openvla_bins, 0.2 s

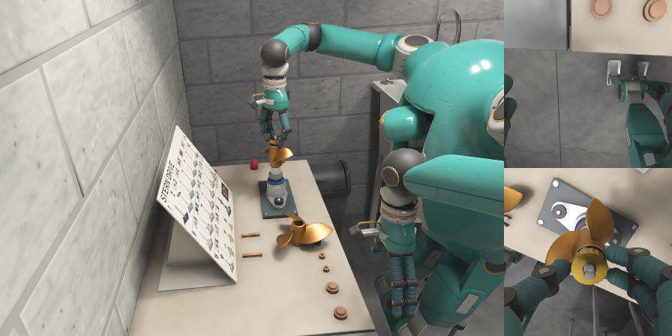R 66 -84 1091, 4 88 47, -56 -37 74, 31, tips 0 -24 145, 12 23 146, -12 25 146. L 260 209 735, 6 88 48, -5 -47 88, 126, tips 0 75 145, 12 -74 147, -12 -74 147. Base. Camera 1453, -5 -88 -47

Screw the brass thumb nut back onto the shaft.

129 127 129 123 48 86 68 128 128 128 128 128 128 128 128 128 128 128 128 128 128 128 255 128 128 128 128 128 128 128 128 128 128 128 128
